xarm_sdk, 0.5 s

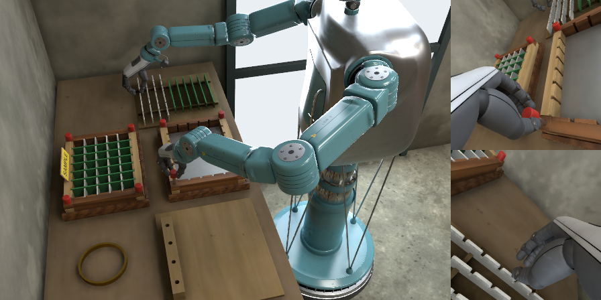R 696 -302 71, 0 0 -100, 99 13 0, 12, tips 15 33 124, 21 60 125, 4 60 125. L 567 162 107, 2 -3 -100, -73 68 -4, 13, tips 16 -32 124, 21 -61 125, 4 -60 125. Base. Camera 507 1091 1065, -7 -72 -69, -100 10 0
right.set_servo_cartesian([695.9, -302.0, 70.9, -179.9, -0.1, 97.3])
right.set_gripper_position(104)
right.move_thumb(14.8, 33.3, 124.1)
right.move_index(21.4, 59.9, 125.1)
right.move_middle(4.2, 60.3, 125.3)
left.set_servo_cartesian([566.8, 162.3, 107.0, -177.7, -0.5, -132.8])
left.set_gripper_position(118)
left.move_thumb(15.7, -32.0, 124.2)
left.move_index(21.4, -60.5, 125.1)
left.move_middle(4.1, -60.2, 125.1)
base.move(0.0, 0.0, 0.0)

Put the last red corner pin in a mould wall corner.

right.set_servo_cartesian([695.8, -302.3, 70.8, -179.9, -0.1, 97.3])
right.set_gripper_position(108)
right.move_thumb(14.7, 32.4, 124.4)
right.move_index(21.5, 60.1, 125.2)
right.move_middle(4.2, 60.5, 125.4)
left.set_servo_cartesian([566.0, 161.7, 76.9, -177.7, -0.5, -132.8])
left.set_gripper_position(0)
left.move_thumb(16.6, -41.5, 121.4)
left.move_index(20.5, -55.0, 123.5)
left.move_middle(4.3, -56.7, 123.5)
base.move(0.0, -0.1, 0.0)
